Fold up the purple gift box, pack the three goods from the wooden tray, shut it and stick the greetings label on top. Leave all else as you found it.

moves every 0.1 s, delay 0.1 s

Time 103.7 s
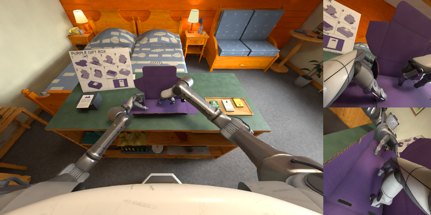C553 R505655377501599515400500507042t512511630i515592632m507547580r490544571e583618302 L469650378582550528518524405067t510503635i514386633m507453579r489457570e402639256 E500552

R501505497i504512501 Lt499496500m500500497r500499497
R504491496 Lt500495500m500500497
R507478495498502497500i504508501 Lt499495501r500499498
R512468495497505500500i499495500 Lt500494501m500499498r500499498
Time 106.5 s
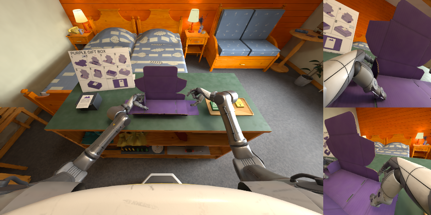C553 R547641374434575500487488598042t512511630i516592632m507547580r490544571e593637264 L470650377582551526516524404066t510502635i515387634m507452574r489455565e400638256 E500552

R495513519494515509500 Lt499497500
R487518525494514508500 Lt499497500
R480516518495511505500 Lt499497500
R477510506498507503500 Lt499497501
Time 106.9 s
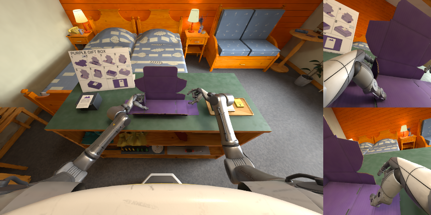C553 R545645382425566509510497600042t512511630i516592632m507547580r490544571e583640266 L470650377582551526516524404066t510502635i515387634m507452574r489455565e400638256 E500552

R475505495e486503503 Lt499496501
R476503490e498501501 Lt499496500m500500499
R484502486e503500498 Lt499497500
R493501482 Lt499497500
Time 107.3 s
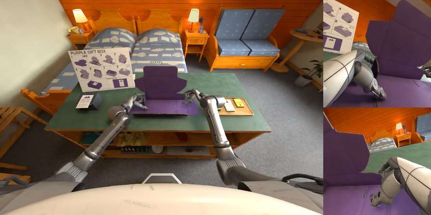C553 R536648382424564512516500599042t512511630i516592632m507547580r490544571e577642264 L470650377582551526516523404066t510502635i515388634m507452574r489455565e400638256 E500552

R495500478 Lt499496501
R492500477 Lt499496501
R487500479i501498499e500502493 Lt499496500
R482501481i501497499e505500496 Lt500497500r500500499
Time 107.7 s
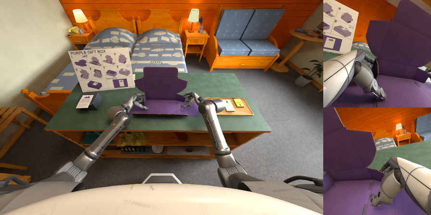C553 R534647374424564513516499599043t512511630i515594632m507547580r490544571e576644256 L470650377582551526515524404065t510502635i516389634m507452573r489455565e399638256 E500552

R477501485499501500500i501497500e497501498 Lt500497500
R474501489499503500500i501496500e490502500 Lt500497501m500500499
R472501494500506500500e485502503 Lt500496501r500500499
R472501499500508500500i501496500e482502505 Lt499498500i500505501m500500498
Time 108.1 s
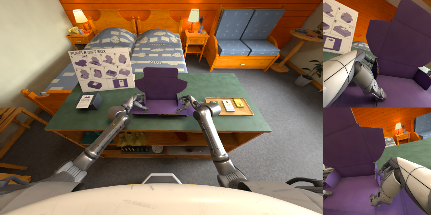C553 R525647367425564514519500598042t512511630i516592632m507547580r490544571e575646251 L470650377582551525515524404065t510502635i516389635m507452573r489455564e399638256 E500552

R473502503500509500500e480501509 Lt499498500
R475502507500509500500e481500512 Lt500498500i501505502
R478502510500508500500i500500501e485499516 Lt499500500i501503501m500500501
R483502511500507500500i500501501e489498518 Lt499501500i501502501m500500502r500500501
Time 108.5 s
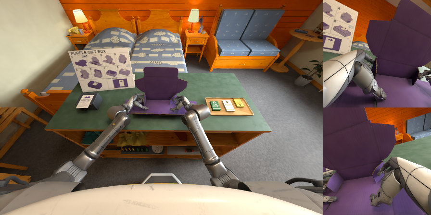C553 R515647369427564523531500595040t512511630i517589632m507547580r490544571e567647251 L470650377582551525515523404065t510502635i515389634m507452571r489455564e399638257 E500552

R487502511500507500500i500502500e492497517 Lt499502500m500500503r500500502
R490502509500506500500e493497515 Li501503501m500500503r500501503
R494502505i500502500 Lt499501500i501505502m500500503r500501503
Lt499496500i501509503r500500501
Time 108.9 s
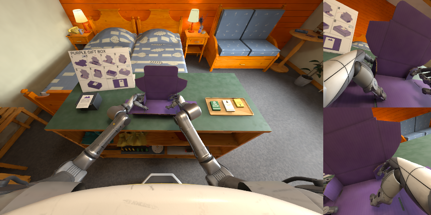C553 R510647373430564530540501592041t512511630i516590632m507547580r490544571e563647254 L470650377582551525515523404067t510502635i515386634m507453574r489456566e400638256 E500552

Ri500502500 Lt499496500m500501500
Lt499496500m500500499
Lt499496500r500500499
Lt499496500
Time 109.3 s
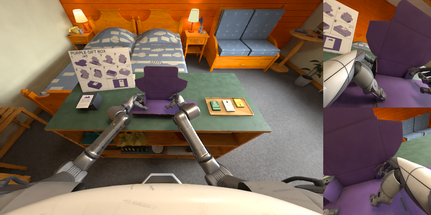C553 R509647373430564531541500591041t512511630i516591632m507547580r490544571e563647254 L470650377582551525515523404066t510502635i515388634m507453575r489456567e400638256 E500552

R499502501 Lt499496501m500500499
R499502502 Lt499496501r500500499
Ri500502500 Lt499496501m500500498r500499498
Lt499496500m500500497r500499498
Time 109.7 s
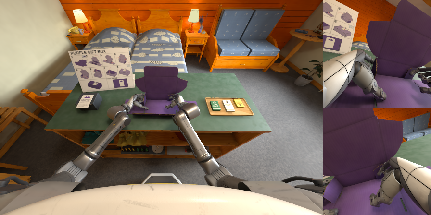C553 R509648374430564531541500591041t512511630i516590632m507547580r490544571e563647255 L470650377582551525515523404066t510502635i515388634m507453574r489456566e400638256 E500552

Lt499496500r500499498
Ri500503500 Lt499496500
R501496499501498498500t501503497i500499497e512496514 Lt499496501
R505482497502495495500t502506493i500495493e532491523 Lt499496501
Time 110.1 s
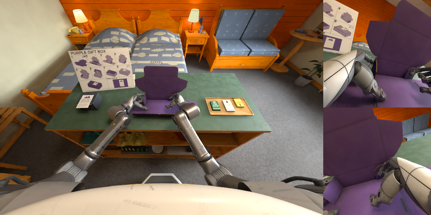C553 R509648374430564531541500591041t512511630i516590632m507547580r490544571e563647255 L470650377582551525515523404066t510502634i515388634m507453571r489454563e400638256 E500552

R509472493502492492500t502509492i500491492e537488527 Lt499498501i501506502
R511469490503489490500t501504496i500496495e533487526 Lt499497500i501507502
R510477488503487488500t500502498i500496498 Lt499496500i501507502
R508487487503486487500i500497500 Lt499496500
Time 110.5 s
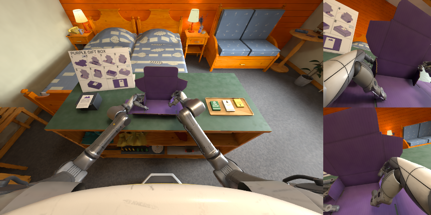C553 R513638371434570527531493595029t514519623i516582624m507547580r490544571e575644260 L470650377582551525515523404065t510502635i515389634m507453571r489454563e400638256 E500552

R508496486503486487500 Lt499496500i501507502
R508499486504486487500t500502500 Lt499498501i501505502m500499499
R507500485504486487500t500500501i500499500 Lt499499500i501504501m500499500
R507500486503486487500t500504500i501495499m500500499r500500499 Lt499501500i501503501m500500501r500501501
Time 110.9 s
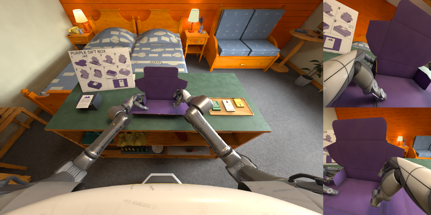C553 R517635365444580519511484598027t515519622i517579624m507547580r490544571e589639264 L470650377582551525515523404065t510502635i515389634m507452571r489454563e399638256 E500552

R507500486503486487500t500500499i500500499m500501500r500499500 Lt499502499i501502501m500501503r500501502
R507500486503486487500t501503500i500501500 Li501501501m500501504r500501503
R507501485504486487500r500500501 Lt499503499r500501503
R507500485504487487500 Lt499499500i501507502m500500503
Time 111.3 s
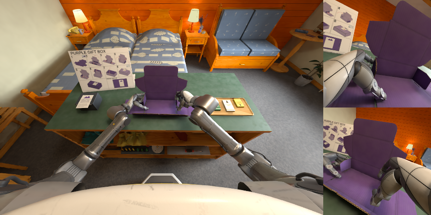C553 R521635359456589514488479597025t515521622i517578623m507547580r490543571e601632266 L470650377582551525515523404067t510502635i515386634m507453574r489455565e399638256 E500552

R507501485503487487500m500499500 Lt499496501i501509503m500500499r500499500
R506501485503486487500 Lt499496501m500500497r500499498
R506501485503486487500 Lt499497500i501506502r500499497
R507500486503487487500 Lt499499500i501504501m500499498
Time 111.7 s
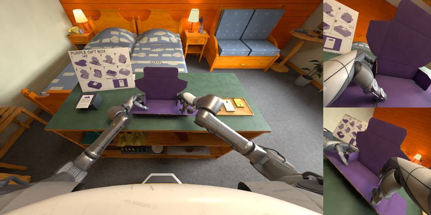C553 R525635353471595512466478591023t515523623i517578623m507547580r490543572e611625268 L470650377582551526515523404065t510502635i515390635m507453574r489455566e400638256 E500552

R506502486503487488500 Lt499499500
R505506487503488489500 Lt499500500i501503501
R504514488502490491500 Lt499501500i501502501m500501502r500501501
R503526492501493495500 Li501501501r500501502
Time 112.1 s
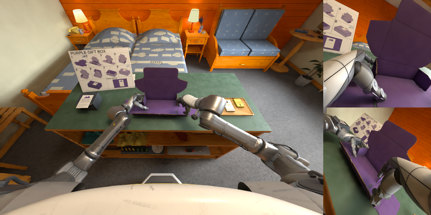C553 R528635347486598514446481582023t515523623i517578623m507547580r490543572e618618270 L470650377582551526516524404066t510503635i515390635m507452572r489455564e400638256 E500552

R501532497500493499500 Lm500500503r500501502
R499526502500490500500 Lt499499500i501504502m500500501
R499516506499486500500 Lt499497500i501507502m500500499r500499499
R499508510500483500500 Lt499497500m500500497r500499498
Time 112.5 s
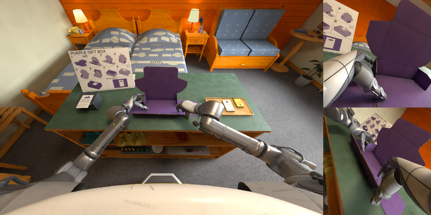C553 R529646346489598513436483575023t515523623i517578623m507547580r490543572e620618267 L470650377582551526515523404065t510502635i515388634m507453575r489456566e400638256 E500552

R498504512500482500500 Lt499497500r500499498
R498502512500482501500 Lt499499500i501504502
R498501511499482501500 Lt499500500i501503501
R499499508500481500500 Lt499501500i501503501m500500501r500500501
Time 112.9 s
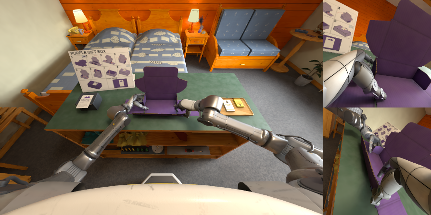C553 R529648350486599510419483556023t515523623i517578623m507547580r490543572e625607276 L470650377582551525515523404065t510502635i515389634m507453572r489455564e399638256 E500552

R499498506500481500500t500500499 Lt500499500i502505502m500500502
R499499505499481500500 Lt500499500m500500501
R499499506499481500500
R498498506500480500500 Lt499500500i501503501
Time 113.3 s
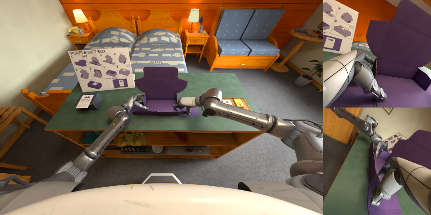C553 R528648352484599506407483533023t515523622i517578623m507547580r490543572e628594286 L470650377582551525515523404065t510502635i515389634m507453573r489455565e399638256 E500552

R497498507500481500500 Lt499500500
R495498509499483500500 Lt499500500m500500501r500501501
R492498512499487500500
R488498513499493500500t500499501e478498524
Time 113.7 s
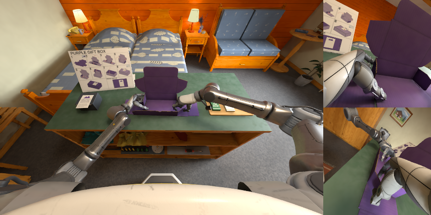C553 R528647355483598502402483508023t515523622i517578623m507547580r490543572e625587295 L470650377582551525515523404065t510502635i515389634m507453573r489455565e399638256 E500552

R485498513 Lr500500501
R482498511 Lt499500500
R479497506t500501500
R477496498
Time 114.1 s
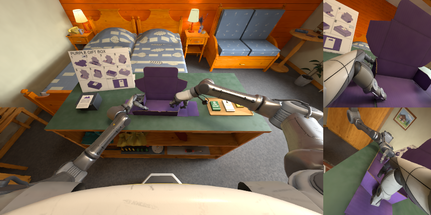C553 R522647360482598500402482502025t515521623i517578623m507547580r490543572e618587301 L470650377582551526515523404065t510502635i515389634m507453574r489456566e400638256 E500552

R476496492 Lt499499500i501504502
R476498486t500502500 Lt499498500r500500499
R479500483 Lt499497500i501506502m500500499r500499498
R483502482 Lt499499500i501504502
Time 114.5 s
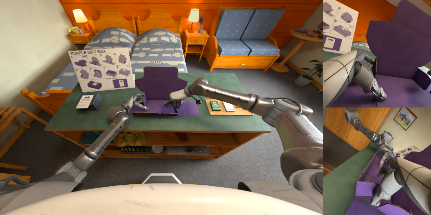C553 R513645358483599500402483502024t515522623i517578623m507547580r490543572e614588304 L470650377582551525515523404065t510502635i515389634m507453574r489456566e399638256 E500552

R487505483 Lt499501499i501503501
R490506486 Lt499500500i502505502m500500501r500501501
R494499488t501502499 Lm500500501
R498485487 Li502503501
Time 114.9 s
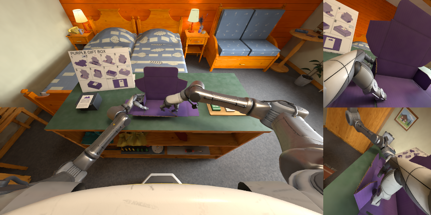C553 R508646351483599500402483502024t515522623i517578623m507547580r490543572e614590303 L470650377582551525515523404066t510503635i515389634m507453573r489455565e400638256 E500552

R500477483 Lt499501500
R501478474 Lr500500501
R502491469 Lt499500499
R501510470t500499500 Lt499498500i501505502
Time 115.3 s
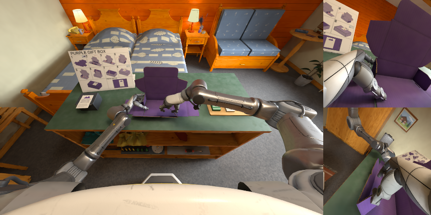C553 R508638344483598500402483502022t515524622i517578623m507547580r490543572e618588301 L470650377582551526516523404065t510502635i515389634m507453574r489456566e400638255 E500552

R500524481e500511494 Lt499497500i501506502m500500499r500499498
R499529498e494509501 Lt499499500i501504501m500500498
R499524513 Lt499500500i501503501m500500499
R499512523 Lt499501500i501502501r500500501
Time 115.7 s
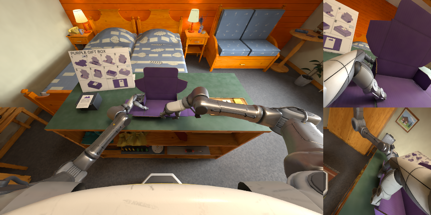C553 R508644337483598500402483502023t515523622i517578623m507547580r490543572e619591298 L470650377582551525515523404065t510502635i515389634m507453573r489455565e399638256 E500552

R498502528 Lt499502500i502501501m500500502r500501502
R498498527t500499501 Lt499502499m500500503r500501502
R504500517 Lt499501499i502503501r500501502
R514500499m500501502 Lt500497500i502507502m500500499r500500499
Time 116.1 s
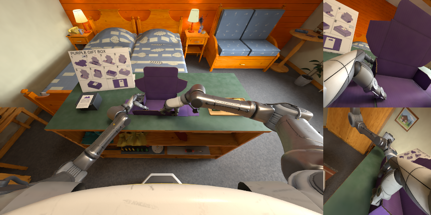C553 R508646347482598500402482502023t515523622i517578623m507546579r490543572e616590302 L470650377582551525515523404065t510502635i515388634m507453574r489456566e400638256 E500552

R527500485 Lt500497500m500500497r500499498
R537501480 Lt499498500i501504501
R543502484500501499500 Lt499500500i501501500
R546503494500501498500 Lm500500501
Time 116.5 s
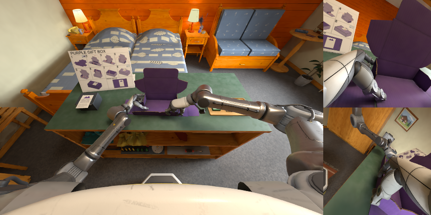C553 R518646344482598500402482502024t515522623i517578623m507547581r490543572e624587296 L470650377582551526516523404065t510503634i515391635m507453573r489455565e400638255 E500552

R547504504499501497500 Lt500501500i502500500m500500502r500501501
R545506513497502498500 Lt500502500i502499500m500500503r500501502
R541507523495501498500 Lm500500503r500501503
R535508532493500499500 Lt499503499
